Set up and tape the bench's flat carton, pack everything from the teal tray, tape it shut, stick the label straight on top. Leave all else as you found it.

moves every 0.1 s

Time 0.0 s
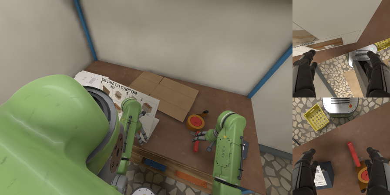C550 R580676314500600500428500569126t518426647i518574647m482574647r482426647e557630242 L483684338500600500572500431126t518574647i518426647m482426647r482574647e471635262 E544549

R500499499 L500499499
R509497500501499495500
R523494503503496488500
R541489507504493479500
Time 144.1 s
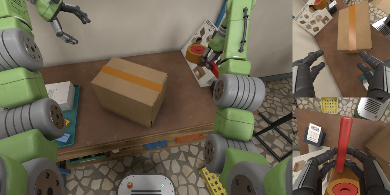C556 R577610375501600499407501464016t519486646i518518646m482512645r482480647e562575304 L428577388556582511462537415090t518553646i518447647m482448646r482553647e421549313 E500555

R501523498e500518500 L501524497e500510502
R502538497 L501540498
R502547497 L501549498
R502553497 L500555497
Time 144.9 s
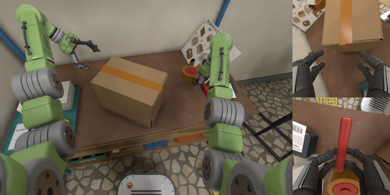C556 R579649374501600499407500464016t519486646i518517646m482511645r482480647e562598300 L428616388556582511462537415090t518553646i518447647m482448646r482553647e422577310 E500555

R501532498 L500533497
R501516499 L500518498
hold
hold
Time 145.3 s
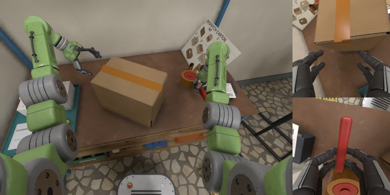C556 R579656374501600499407501464016t519486646i518517646m482511644r482480647e562604299 L428623388556582511462537415090t518553646i518447647m482448646r482553647e422583310 E500555

Ri499468485m499467476r499535482
hold
L501499498
R500503499
R500511499
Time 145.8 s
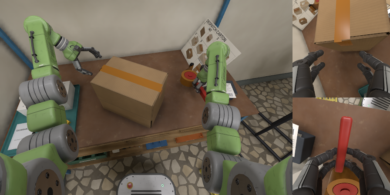C556 R579656374501600499407501464016t519486646i518517646m482511644r482480647e562604299 L428623388556582511462537415090t518553646i518447647m482448646r482553647e422583310 E500555

R500521498
R500530498
R500534498
R501532498
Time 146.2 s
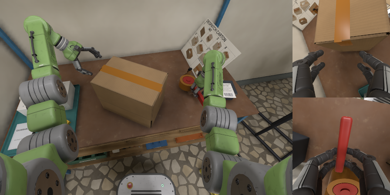C556 R579666374501600499407501464016t519486646i518517646m482511644r482480647e562609298 L428623388556582511462537415090t518553646i518447647m482448646r482553647e422583310 E500555

R501524499
R500517499
R500510499
R500507498
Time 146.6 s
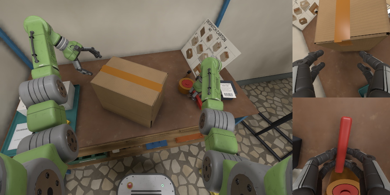C556 R579676374501600500407501464016t519486647i518517647m482511644r482480647e562613298 L428623388556582511462537415090t518553646i518447647m482448646r482553647e422583310 E500555

R500505498499500500500t500511496i499483494m500482491r499519494
Rt500499500i500499500m500499500r500500501
Ri500501500m500501500r500499500
Rt500499500i500501499m500501500r500499500
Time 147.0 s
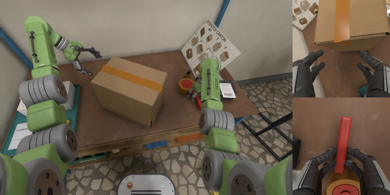C555 R579677374502600499407501464019t519484647i518519647m482513645r482478648e562613299 L428623388556582511462537415090t518553646i518447647m482448646r482553647e422583310 E500555

Rt500499499i500501499m500501499r500499499
Rt500498500i500502500m500502500r500498500
Rt499490500i500509500m500510501r500492500
Rt499488500i500510500m500514502r500490500
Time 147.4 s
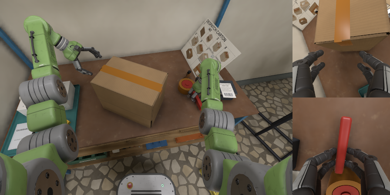C555 R579678374501600499407501464026t519480647i518522647m482516645r482475647e562613298 L428623388556582511462537415090t518553646i518447647m482448646r482553647e422583310 E500555

Ri500507500r500494500
Rt500496500r500499499
Rr500502500
Rr500502500
hold
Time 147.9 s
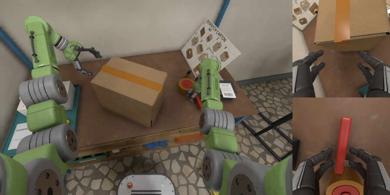C555 R579678374501600499407501464042t519471647i518529647m482528646r482471647e562613298 L428623388556582511462537415090t518553646i518447647m482448646r482553647e422583310 E500555

Rm500501501
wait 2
R498490499501500500500
R496480500 L500500498
R493471500501501501500 L500501498500500499500
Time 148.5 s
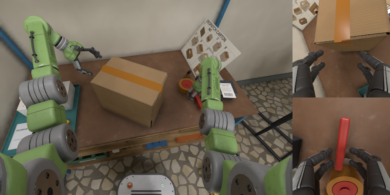C556 R579676374501600500407501464042t519471647i518529647m482529647r482471647e561612298 L428623388556582511462537415090t518553646i518447647m482448646r482553647e422583310 E500555

R490469498499505502500t500498500i500503500m500502500r500498500 L500502498
R487473494496513504500 L501502499
R484480490493521505500 L501502499
R483485487492526505500t500497500i500503500m500503500r500497500 L501502499
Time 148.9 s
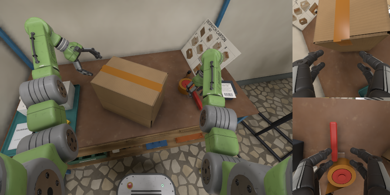C555 R574664373498600497403497476046t519469647i518531647m482530647r482469647e560606298 L428624388557582511462538415090t518553646i518447647m482448646r482553647e422584310 E500555

R483485487492527505500t500498500i500502500
R482485486491527506500t500496500i500504500m500504500r500496500 L501501498
R482485486491527506500t500498500i500502500r500498500 L501502498
R482486486491528505500t500496500i500504500m500504500r500496500e500488499 L501502499
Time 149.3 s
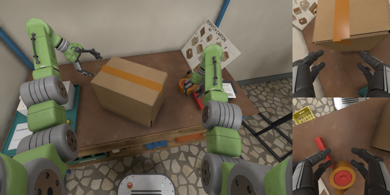C555 R566658367487598488402489518053t519465647i518534647m482534647r482466647e560598298 L428625388557582511462538415090t518553646i518447647m482448646r482553647e422584310 E500555

R482486486491528505500t500498500i500502500e500495497 L501502499
R482486486491527506500t500496500i500504500m500504500r500495500e500496496 L501501499
R483486485491527506500t500498500i500502500r500498500 L501502498
R483486485492527506500t500496500i500505500m500505500r500496500e500496492 L501502498
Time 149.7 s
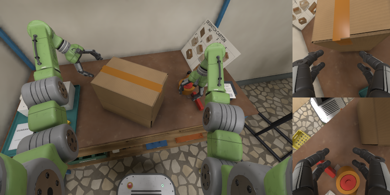C555 R558653361475595484417487555060t519462647i518537647m482538647r482462647e559597295 L429627388557582511462538415090t518553646i518447647m482448646r482553647e422586310 E500555

R482486485492527506500t500498500i500503500m500503500r500498500e500501490 L501502498
R482486486491527506500t500496500i500505500m500504500r500495500e499501489 L500501499e500501502
R482485486491528506500t500498500i500502500m500502500r500497500e500499496 L500501499e500501502
R483486485491527506500t500495500i500505500m500504500r500495500 L501502499
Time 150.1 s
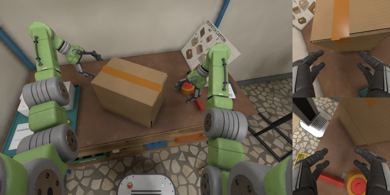C555 R551648357463592486441489580067t519459647i518541647m482541647r482459647e559597289 L429628389557582511462538415090t518553646i518447647m482448646r482553647e422586310 E500555

R483486485492527506500t500498500i500502500r500498500e498501481 L501501499
R482486484492527506500t500495500i500505500m500505500r500495500e497504480 L501501498
R482486485491527506500t500498500i500503500m500503500r500497500e496506480 L501502498
R482486485491527506500t500496500i500505500m500504500r500495500e496508480 L501502499e500500502
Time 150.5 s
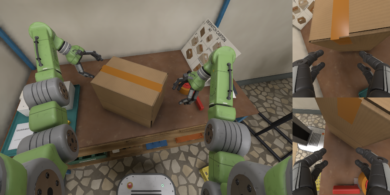C555 R542641351451587493481497598076t519454647i518546647m482546647r482454647e557598280 L429629389557582511462538415090t518553646i518447647m482448646r482553647e422587310 E500555

R482486485491527506500i500503500e495513479 L501501499
R482486485491527506500t500495500i500504500m500505500r500496500 L501501499
R482486485492527506500t500497500m500503500 L501501499
R482486485492527506500t500496500i500504500m500504500r500496500 L501502499
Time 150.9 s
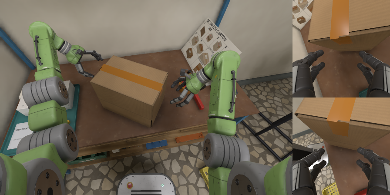C555 R536634346445583502514507599083t519450647i518549647m482550647r482450647e555603270 L429629389557582511462538415090t518553646i518447647m482448646r482553647e422586311 E500555

R483487485492525505500 L501502498
R489491490494516504500
hold
hold
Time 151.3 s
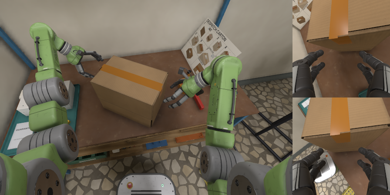C555 R530630342442581512541517589089t519447647i518552647m482552647r482447647e553607264 L429629389557582511462538415090t518553646i518447647m482448646r482553647e423586311 E500555

hold
hold
hold
R501500498 L500498499
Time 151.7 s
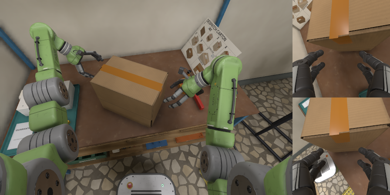C555 R530630342442581511541517590089t519447647i518552647m482552647r482447647e553607264 L429630389557582511462538415090t518553646i518447647m482448646r482553647e422586311 E500555

hold
hold
hold
hold
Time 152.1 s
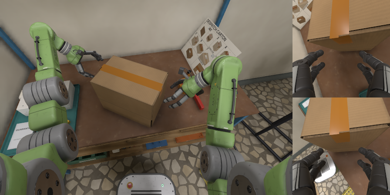C555 R530630342442581511541517590089t519447647i518552647m482552647r482447647e553607264 L429629389557582511462538415090t518553646i518447647m482448646r482553647e422586311 E500555

R493507502 L507507494
R485513505 L513513491500501500500
R483513506 L515513490
R486507506 L513507492
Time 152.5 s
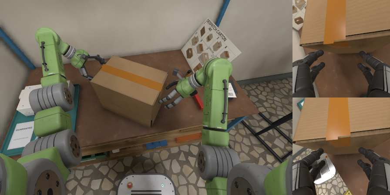C555 R525634344442581511541517590089t519447647i518552647m482552647r482447647e552610265 L433633387557582510461538416090t518553646i518447647m482448646r482553647e425591309 E500555

R490503505501499500500 L509504491500499500500
R493500506501497500500 L504501490500497500500
R495499508500494500500i500501500e500502518 L497499484500494500500e502504494
R494499512500491501500e500496523 L493500479500492500500i500503500e501515478
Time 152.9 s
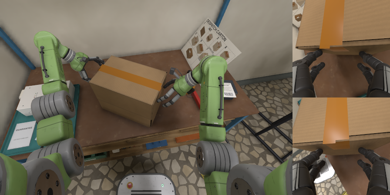C555 R523635347442581507536517592090t518446647i518552647m482552647r482447647e552610269 L432634382555582515468537413093t518553646i518444646m482448646r482553647e426594304 E500555

R493499515501488501500i500502500e500492528 L490501474500490500500i500504500e501521472
R492500516501486500500t501502500 L489501471500489500500t501500501
R491499517501486500500t501503500i500503500 L489500470500489499500i500505501
R490499517501486500500t501503500 L490500470500489499500
